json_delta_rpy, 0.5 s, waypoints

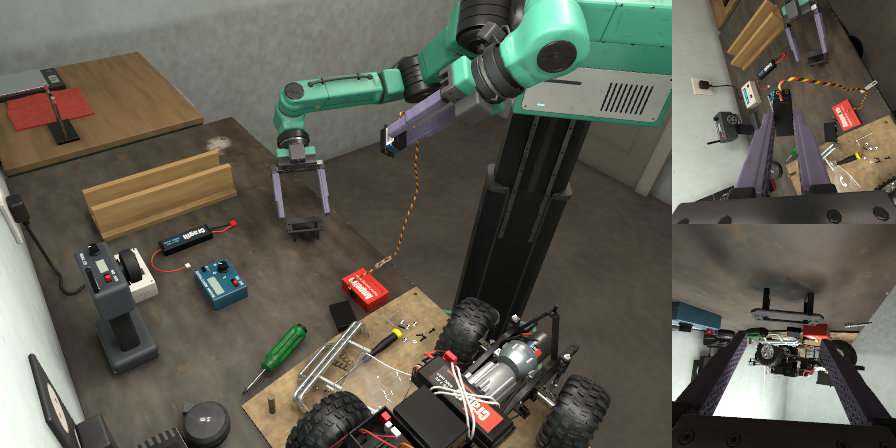R 212 -493 60, 81 32 -49, -37 93 0, 80. L 348 -311 337, -18 -68 -71, -35 72 -60, 19. Camera 997 -299 699, -76 -12 -64, -18 98 2

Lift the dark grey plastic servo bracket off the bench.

{"right": {"position": {"x": 4.8, "y": 2.8, "z": -28.9}, "rotation": {"roll": 0.1, "pitch": 0.1, "yaw": -0.5}}, "left": {"position": {"x": 0.5, "y": 0.1, "z": 0.1}, "rotation": {"roll": 0.0, "pitch": 0.1, "yaw": 0.0}, "grip": 0.00}}
